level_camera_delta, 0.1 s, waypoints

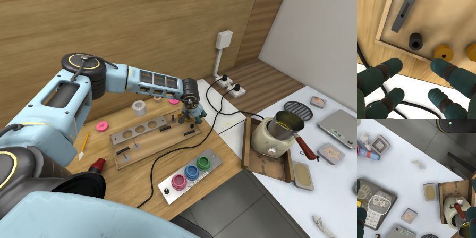R 465 157 -57, 0 100 0, -90 0 44, 112, tips 19 -66 131, 19 66 131, -19 66 131, -19 -66 131. L 77 551 451, 19 95 26, -80 -1 60, 28, tips 19 22 131, 19 -22 131, -19 -21 131, -19 21 131. Base. Head 26 51. Camera 627, 0 78 62, 100 0 0

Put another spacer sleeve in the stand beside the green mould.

R500500500 L502518501496502503499t500500500i500499500m500500500r500500500 B500500500 E497499
